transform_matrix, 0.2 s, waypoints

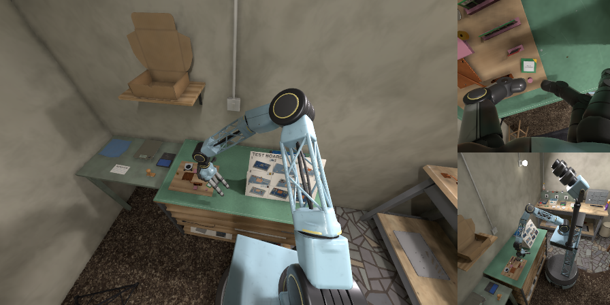R 479 479 887, -2 -4 -100, -31 -95 5, 25, tips 0 -26 158, 30 125 157, 0 23 160, -30 125 157. Base. Head 15 48. Camera 17 224 1741, 65 17 -74, 26 -97 0
matrix: 0.951 -0.310 -0.022 0.479 -0.310 -0.950 -0.043 0.479 -0.007 0.048 -0.999 0.887; gripper: 0.025; thumb: 0.000 -0.026 0.158; index: 0.030 0.125 0.157; middle: 0.000 0.023 0.160; ring: -0.030 0.125 0.157
base: 0.000 0.000 0.000
head: 0.260 0.836

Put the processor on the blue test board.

matrix: 0.953 -0.301 -0.024 0.490 -0.302 -0.953 -0.035 0.482 -0.012 0.041 -0.999 0.873; thumb: 0.000 -0.026 0.157
